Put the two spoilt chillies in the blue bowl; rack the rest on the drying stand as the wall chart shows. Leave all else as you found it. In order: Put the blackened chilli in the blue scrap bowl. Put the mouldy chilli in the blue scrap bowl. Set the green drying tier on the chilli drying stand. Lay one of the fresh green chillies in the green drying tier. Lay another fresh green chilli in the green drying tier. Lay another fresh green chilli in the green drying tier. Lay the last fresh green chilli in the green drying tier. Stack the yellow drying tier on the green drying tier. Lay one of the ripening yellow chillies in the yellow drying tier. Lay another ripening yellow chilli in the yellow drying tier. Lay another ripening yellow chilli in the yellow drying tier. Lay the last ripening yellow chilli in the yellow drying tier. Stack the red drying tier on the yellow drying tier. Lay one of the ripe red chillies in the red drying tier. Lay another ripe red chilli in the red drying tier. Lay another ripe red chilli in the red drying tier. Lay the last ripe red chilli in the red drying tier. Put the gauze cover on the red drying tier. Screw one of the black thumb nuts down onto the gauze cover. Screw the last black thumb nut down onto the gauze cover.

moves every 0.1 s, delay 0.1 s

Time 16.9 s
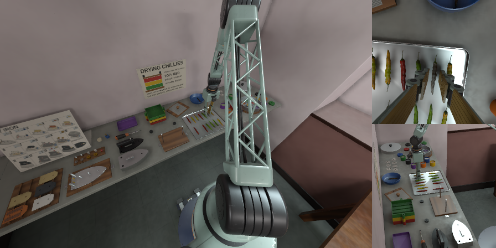C549 R550702464499600500591501542028e547516404 E472549

hold
hold
hold
hold
R500490500
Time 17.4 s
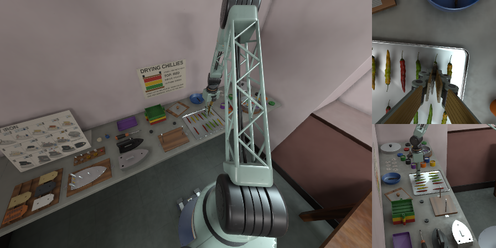C549 R550702464499600500591501541010e547516404 E472549

R499479502
R495469510
R490468522
R483476534
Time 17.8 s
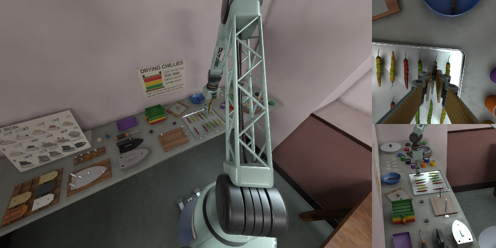C549 R549694466499600501591500541010e546511401 E472549

R479486543
R478495547
R477500547
R477501547501500500500
